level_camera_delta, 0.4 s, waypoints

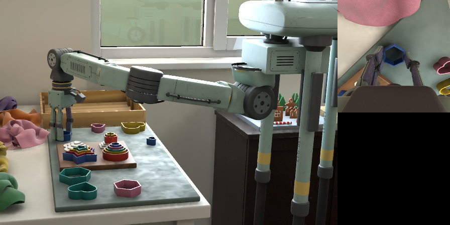R -338 506 1725, 0 100 0, 45 0 89, 50. Base. Camera 547, 1 24 97, 100 -2 0

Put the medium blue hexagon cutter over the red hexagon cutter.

R516439489500510500494 B500500500
